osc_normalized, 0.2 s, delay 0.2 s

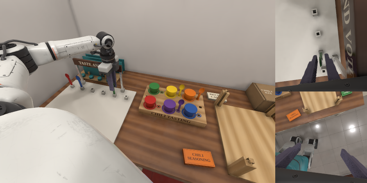R 299 -250 386, 0 0 -100, 0 -100 0, 128. L 422 513 86, 0 0 -100, 90 44 0, 24. Base. Head 43 42. Camera 131 56 527, 54 50 -67, 68 -74 0

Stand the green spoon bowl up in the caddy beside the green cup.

[0.000, 0.000, 0.000, 0.000, 0.000, 0.000, -1.00, 0.000, 0.000, 0.000, 0.000, 0.000, 0.000, 0.92, 0.000, 0.000, 0.000, 0.000, 0.000]
